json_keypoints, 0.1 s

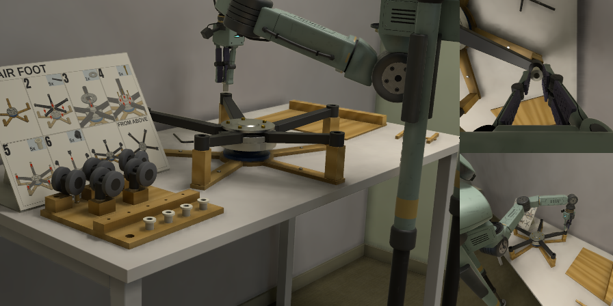R 809 -100 166, 3 -1 -100, 97 -25 3, 22. Base. Camera -558 1474 513, 63 -73 -26, -75 -66 3
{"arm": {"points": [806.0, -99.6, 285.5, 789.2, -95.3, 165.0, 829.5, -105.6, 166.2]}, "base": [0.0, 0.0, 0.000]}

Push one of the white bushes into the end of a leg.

{"arm": {"points": [805.4, -101.0, 284.6, 799.1, -99.3, 164.4, 818.5, -104.3, 165.0]}}
